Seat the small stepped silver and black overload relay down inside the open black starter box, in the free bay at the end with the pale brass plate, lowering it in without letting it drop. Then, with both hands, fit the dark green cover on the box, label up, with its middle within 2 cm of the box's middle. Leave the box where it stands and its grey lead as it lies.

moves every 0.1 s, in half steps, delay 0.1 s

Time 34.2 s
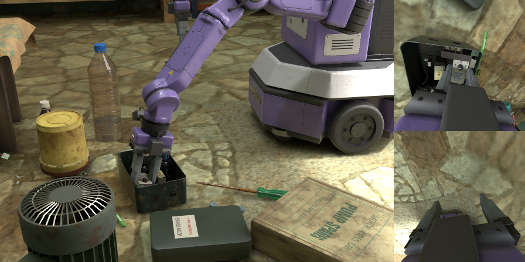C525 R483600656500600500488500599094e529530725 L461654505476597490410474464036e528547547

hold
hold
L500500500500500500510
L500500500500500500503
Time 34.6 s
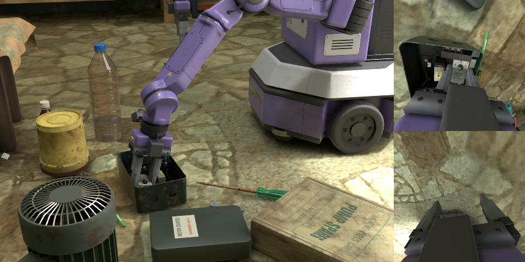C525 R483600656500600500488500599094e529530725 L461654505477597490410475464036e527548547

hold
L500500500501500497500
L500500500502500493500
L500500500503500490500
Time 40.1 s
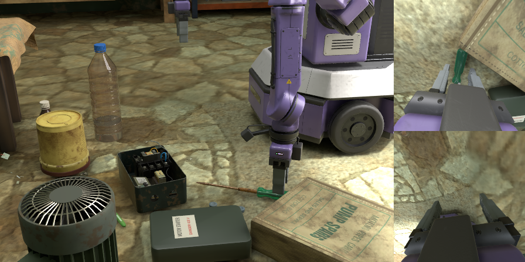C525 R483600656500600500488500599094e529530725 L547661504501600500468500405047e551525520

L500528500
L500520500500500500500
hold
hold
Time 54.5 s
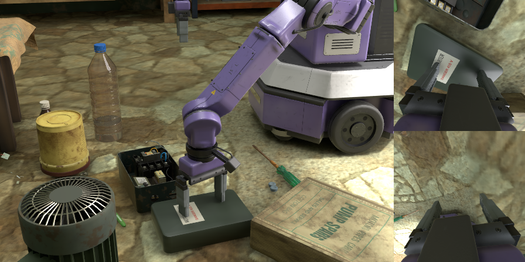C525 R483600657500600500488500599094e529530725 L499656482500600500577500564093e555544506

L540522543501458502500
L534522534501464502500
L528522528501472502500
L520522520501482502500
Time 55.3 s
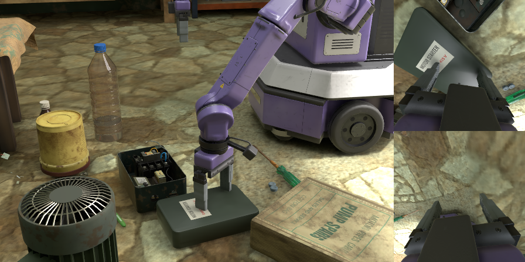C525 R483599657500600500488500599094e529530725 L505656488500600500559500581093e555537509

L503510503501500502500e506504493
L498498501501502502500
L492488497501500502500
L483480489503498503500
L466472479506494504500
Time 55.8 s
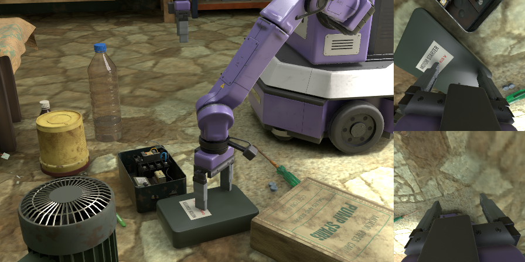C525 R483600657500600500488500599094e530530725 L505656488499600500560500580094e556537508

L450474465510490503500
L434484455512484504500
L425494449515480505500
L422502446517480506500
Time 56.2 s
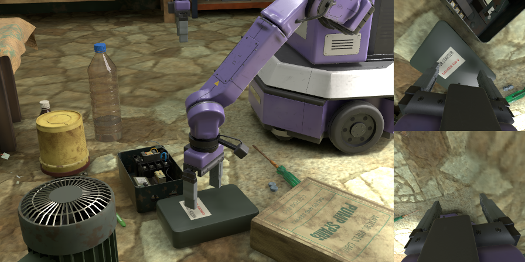C525 R483599657500600500488500599094e530530725 L497652483497600505555497583094e556541507

L424506447515480507500
L439506457513484506500
L455506472508488505500
L473504485
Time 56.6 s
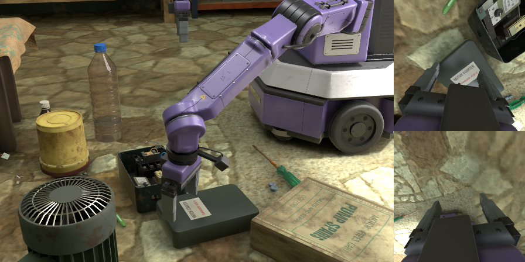C525 R483600657500600500488500599094e530530725 L484652474493599514545490589094e549558508

L486502492
L494500496501498502500
hold
hold
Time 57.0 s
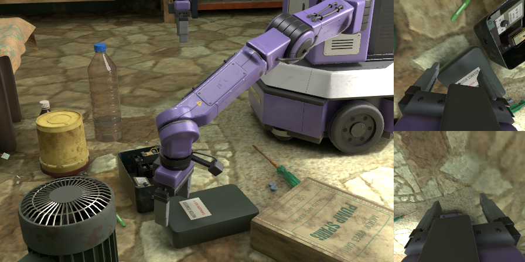C525 R483600657500600500488500599094e530530725 L481652472491598516543489590094e547566510

hold
L497510499
L498520501500502500500
L501526502
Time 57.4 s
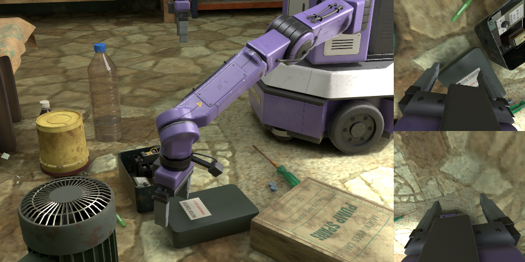C525 R483600657500600500488500599094e530530725 L481654472491598516542489590094e547568511

L503524503
L507520502
L508516503
L507514502
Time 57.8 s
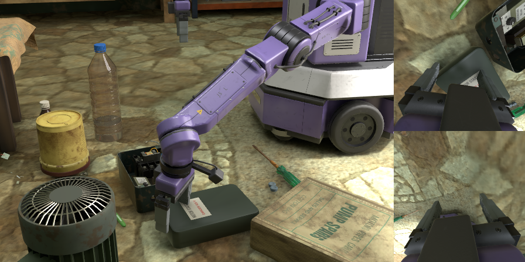C525 R483600657500600500488500599094e530530725 L481657472491598516543489590094e547570512

L507516502
L512516504499494498500
L520518507499488498500
L528518506499480498500
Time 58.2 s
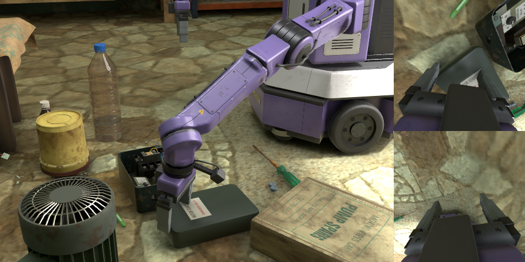C525 R483600657500600500488500599094e529530725 L483657473490598516540489591094e548567510

L535518508499472498500
L541518508499468498500
L544518509499464498500
L547518510499462498500
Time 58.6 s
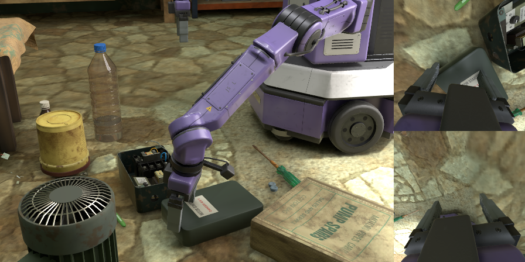C525 R483600657500600500488500599094e529530725 L487657474488598515525489596094e552558506

L547518512499458498500
L550518513499456498500
L550518513499454498500
L550518513499454496500
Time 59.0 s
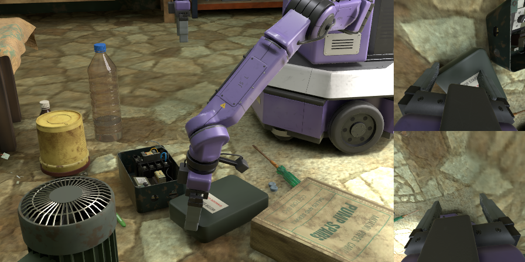C525 R483600657500600500488500599094e529530725 L494657475485598513504488599094e557550503

L498504501500500500500
hold
L497502499
R500500500
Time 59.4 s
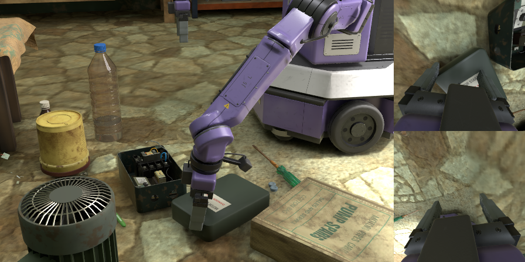C525 R483600657500600500488500599094e530530725 L494657475485598514504487599094e557550503

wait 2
L500506500
L501510502497498499500
L503514501
L506514504497494499500
L509514507497490499500
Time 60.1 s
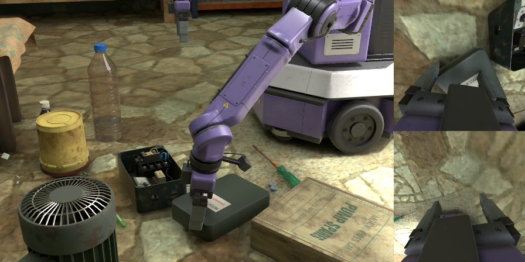C525 R483600657500600500488500599094e529530725 L494657475485598513504488599094e557550504

L512514508497488499500
L516516509497486499500
L518516508497484499500
L519516510497482499500
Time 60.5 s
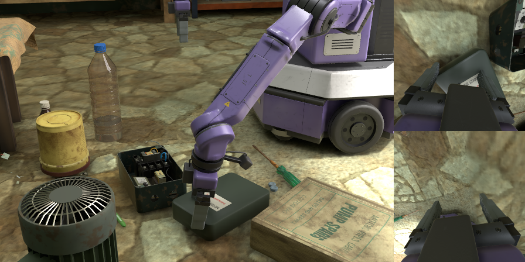C525 R483600657500600500488500599094e529530725 L495657476484598512498488599094e558548503

L519516510499480498500
L521516509499480498500
L520516507499480496500
L521516509499480496500
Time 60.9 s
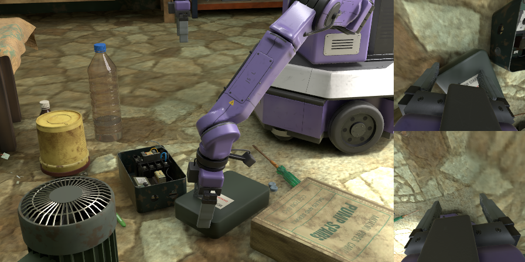C525 R483600657500600500488500599094e529530725 L498657477482598510489488599094e559545503

L521516509499480496500
L519516510497480499500
L516514509497480499500
L516514509497482497500
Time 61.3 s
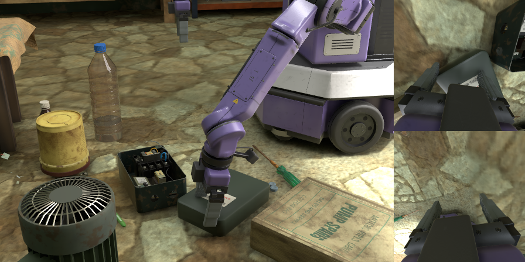C525 R483600657500600500488500599094e529530725 L500657478482598509480488597094e559543504

L514516508499488496500
hold
hold
hold
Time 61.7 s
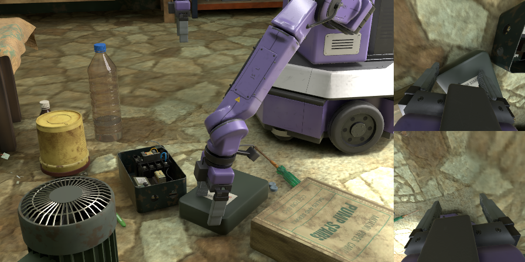C525 R483600657500600500488500599094e529530725 L501657479482598508475488596094e559542504

L509516507497494499500
L513518512497488499500
L520520518499480496500
L524520523499474496500
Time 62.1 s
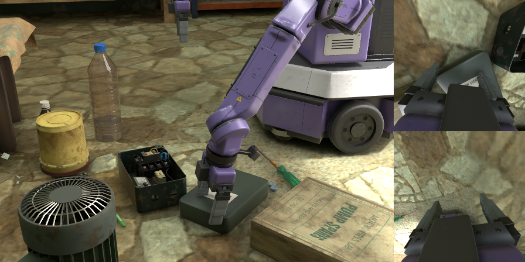C525 R483599657500600500488500599094e529530725 L502657480481598507470487595094e559541504

L530520527499470496500
L530520529497468497500
L531520531499468496500
L531522531499468496500
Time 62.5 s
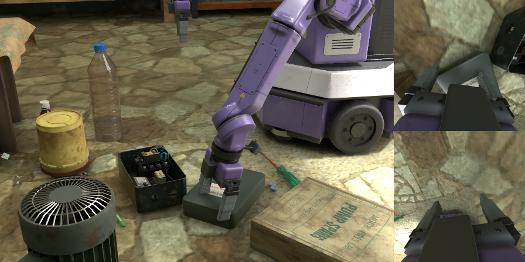C525 R483600657500600500488500599094e529530725 L505657483480598504456488589094e558536507

L500504500500500500500
hold
hold
hold
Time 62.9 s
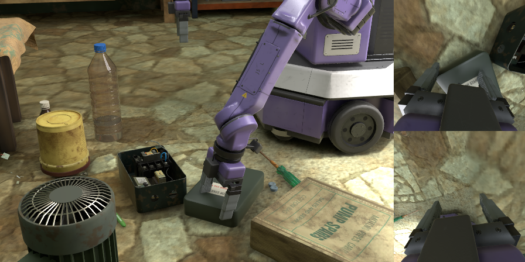C525 R483600657500600500488500599094e530530725 L505657484480598505457487589094e559536506

hold
hold
L503504501499498498500
L504506505499494498500
L507508508499492498500
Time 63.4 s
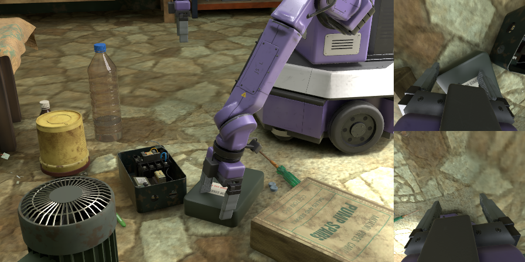C525 R483600657500600500488500599094e530530725 L505657484480598505456487589094e559536507

L509510512499492498500
L509512514499492496500
L510514515499492496500
L510514515499490496500
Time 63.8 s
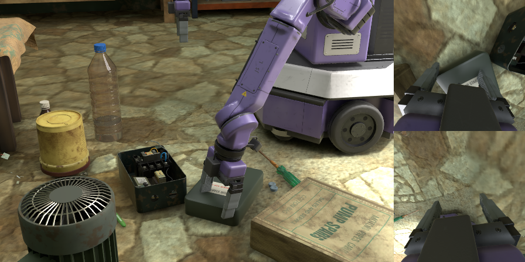C525 R483600656500600500488500599094e529530725 L506657485480598504453487587094e558535508

L513516517499488496500
L513516517499486496500
L499504496500504500500
hold
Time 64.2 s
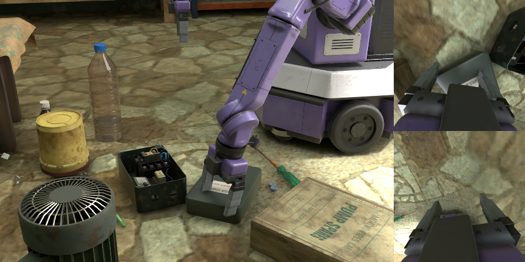C525 R483600657500600500488500599094e529530725 L507657487480598503449487585094e557534509

L494502489
hold
hold
hold
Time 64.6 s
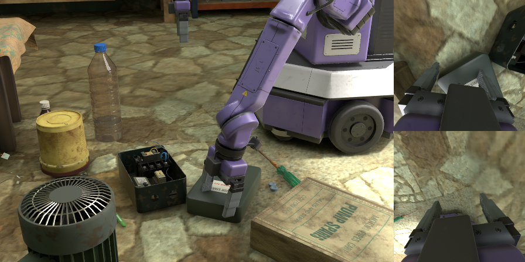C525 R483600657500600500488500599094e530530725 L506657486480598504452487587094e558534508

L501504502502500493500
L500508504505500485500
L501512508507502480500
L501514515507502480500
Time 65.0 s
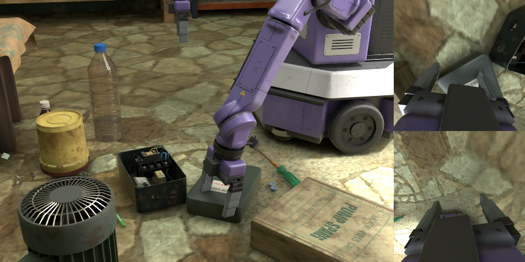C525 R483600656500600500488500599094e529530725 L506657486485599506452487587094e556536509

L505514519506496487500
L511514524503488492500
L514514525500484496500
L516514526499482496500
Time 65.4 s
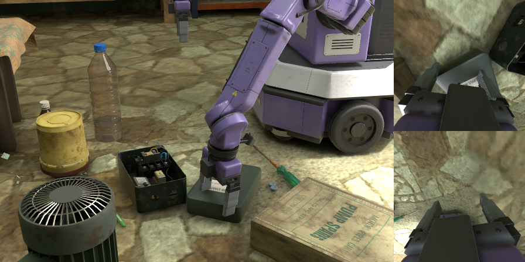C525 R483600656500600500488500599094e529530725 L507658488491599510448487585094e554536510

L514514527499480498500
L516514526499480498500
L511514524499478498500
L514514525499478496500
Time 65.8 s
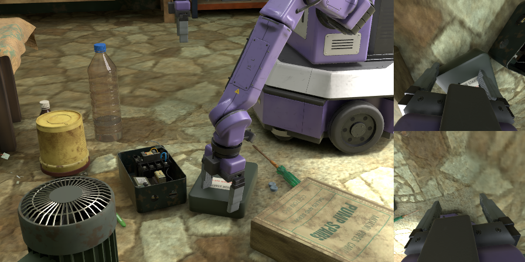C525 R483600657500600500488500599094e529530725 L508658492490599509440487579094e554534512

L514514525499480496500
L513514527499478496500
L513514527499478496500
L511514528500478496500
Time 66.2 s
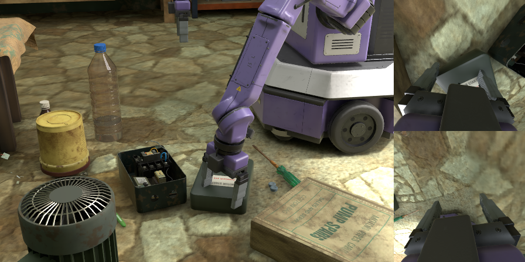C525 R483600657500600500488500599094e529530725 L510658495489599507432487572094e553531514

L510514526500478496500
L511514528500478496500
L510514526499478496500
L511514528499478496500
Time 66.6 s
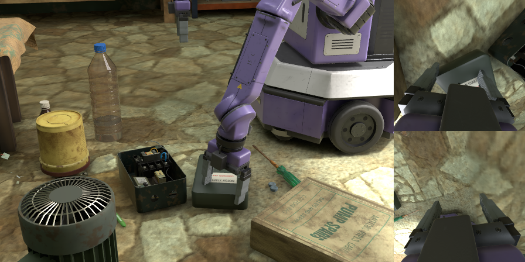C525 R483600657500600500488500599094e529530725 L511658499488599507425487564094e551530516

L511514528499478498500
L509514529501478497500
L507514529500478496500
L497502499500500500500
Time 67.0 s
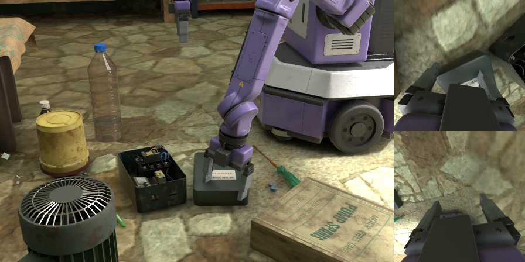C525 R483600657500600500488500599094e529530725 L512658502487599506420486558094e551528517

hold
hold
hold
hold
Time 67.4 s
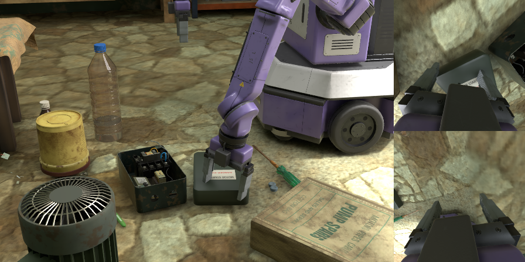C525 R483600657500600500488500599094e530530725 L512658502487599506420486559094e551528517

L500506500499498498500
L501512504499496496500
L501512508499490496500
L501512515499486496500
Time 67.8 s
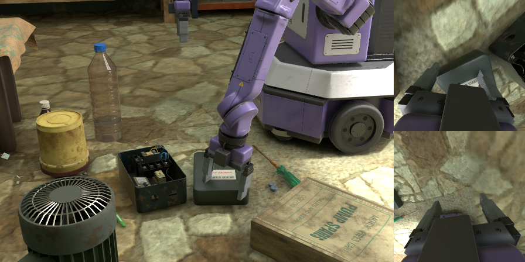C525 R483599656500600500488500599094e529530725 L512658502487599506420486558094e551528517

L503514520499480496500
L504514522499478498500
L505514524501476497500
L505514524501476497500
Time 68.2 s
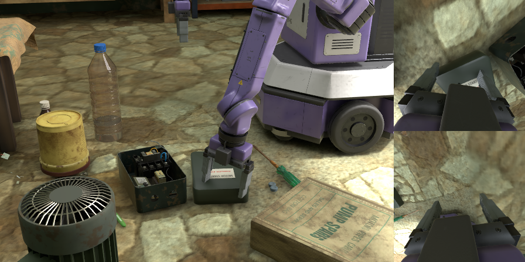C525 R483600656500600500488500599094e529530725 L512658504487599505415486550094e550527519

L502512523500476496500
L499502498500500500500
hold
hold
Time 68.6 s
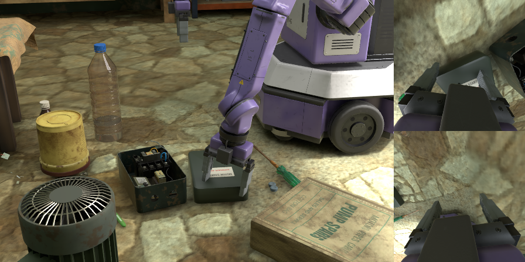C525 R483600657500600500488500599094e530530725 L512658505486599505413485548094e550527519

L500502500
R500500500
R501502497499502498460 L500500500
R505508485495510493460 L501492497
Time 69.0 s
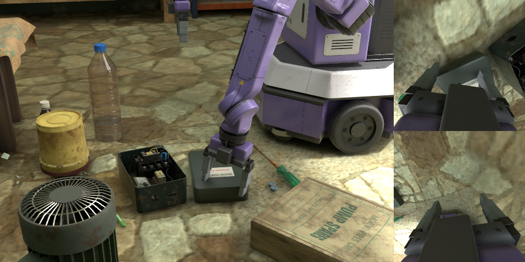C525 R483600657500600500488500599094e530530725 L512658505486599505414485548094e550527519

R512516465491522486460 L500484496
R524528433484540476460 L500478494497506499500
R533540406476556466460 L497478493497516497500
R540550384470568456476 L492480490494532496500
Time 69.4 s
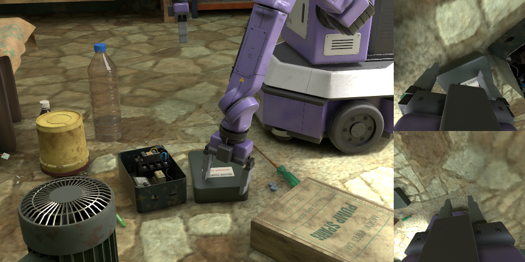C525 R485602651507600495500505600024e527532723 L512656504486599505414486548094e551526520

R542552373466576451500 L491482486493544492500
R541552367466580449500 L489490483490552491500
R540552363466582449500 L488496481490554491460
R538552364466582449500 L489502483490554491460
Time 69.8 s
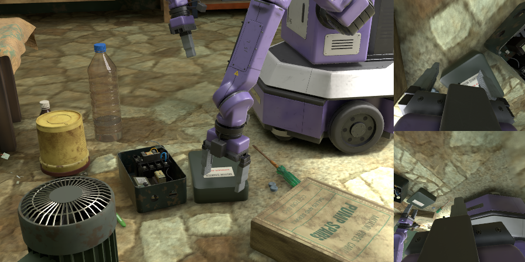C525 R492611630526592471544515588000e519543718 L510653502491600503427491568094e550524522

R534550363466582449500 L487502482489554493460
R532548364464582450500 L487502482489556493460
R530548365464582450500 L488502481489556493460
R529548367464582450500e491580471 L488502481490556491486
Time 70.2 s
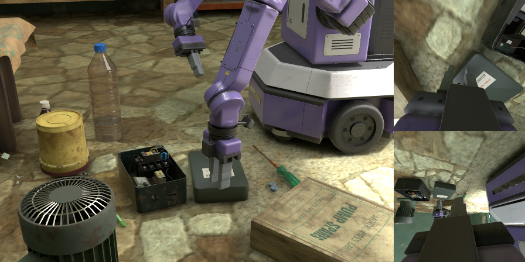C525 R500621604530572437587507549000e515562713 L508653498497600498457500590000e547527523

R527548368464582450500 L489502483490552491500
R526550370466582449500 L491502486493540494500
R524552373466582449500 L495500491494526496500
R522558383464578451500e477512383 L496500495497516499500
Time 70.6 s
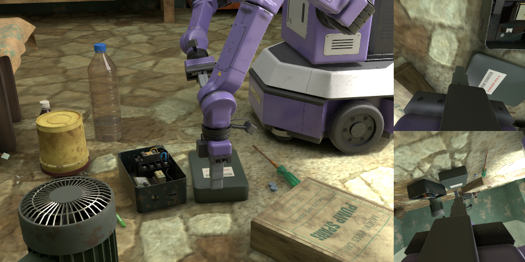C525 R504630581512550414598483503000e512572703 L506653495500600494484506599000e546528523

R519568397468574456500e487528381 L499500496497510499500
R514580418473566463500e506568397
R507584435480556469500e521592421
R504570456485540478500 L500500500
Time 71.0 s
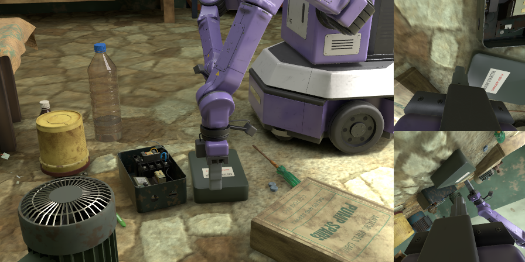C525 R508639565488536407586457473000e511577688 L506653495500600492490508599000e546529523

R505550473491526486500
R501528487495514493500
R502514493
hold
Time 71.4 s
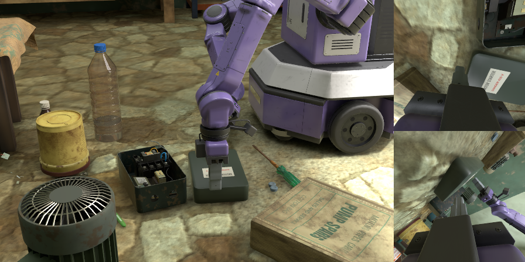C525 R508650558474531409574446460000e516590680 L506653495500600492490508599000e546529523

hold
R500500500
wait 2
R497512499501502502500 L503510501
R497524497500504506500 L503522503
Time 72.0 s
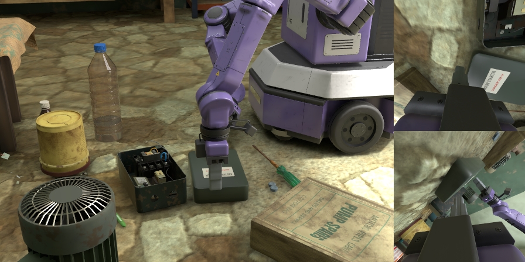C525 R508650558473531409574446460000e516590680 L506654495500600492490508599000e545529523

R496538495502506510500 L507536506
R495544493504506511500 L506538511
R495534491 L507530512
R498520488502502506500 L502516512
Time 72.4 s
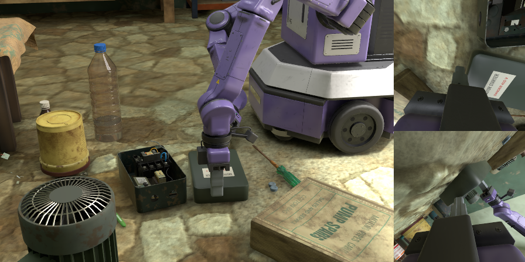C525 R508656557469531410576451457000e518594677 L507659496501600492490508599000e544532523

R499506487 L501504513
R501502485 L499500515
R499500487 L499498515
R499500485 L501500515
